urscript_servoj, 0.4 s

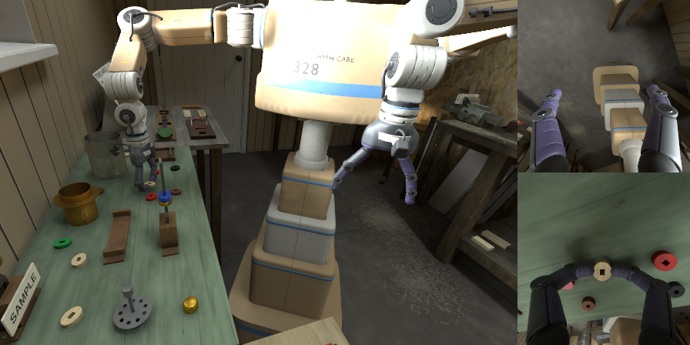R joints 84 73 -123 95 -50 0 -81, 274 -488 1, -2 9 -100, -98 -21 0, 21, tips 0 -21 129, 0 17 130. L joints 106 10 -106 92 -76 14 -98, 392 117 189, 0 0 -100, 0 -100 0, 126, tips 0 75 146, 0 -74 147. Torso joints 550. Base. Camera 875 -28 454, -86 -16 -48, -23 97 8
servoj([1.4585, 1.2746, -2.1388, 1.6604, -0.8757, -0.0062, -1.4172]) # right
rq_move(213) # right
set_thumb([0.000, -0.021, 0.129]) # right
set_index([0.000, 0.017, 0.130]) # right
servoj([1.8459, 0.1681, -1.8429, 1.6069, -1.3343, 0.2504, -1.7084]) # left
rq_move(0) # left
set_thumb([0.000, 0.075, 0.146]) # left
set_index([0.000, -0.074, 0.147]) # left
set_torso([0.550])
set_base([0.000, 0.000, 0.0000])

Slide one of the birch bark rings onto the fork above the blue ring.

servoj([1.6234, 1.3305, -2.0163, 1.8119, -1.1301, -0.0065, -1.0935]) # right
rq_move(244) # right
set_thumb([0.000, -0.016, 0.127]) # right
set_index([0.000, 0.009, 0.127]) # right
servoj([1.8460, 0.1690, -1.8429, 1.6073, -1.3341, 0.2503, -1.7089]) # left
set_base([0.000, 0.000, -0.0001])
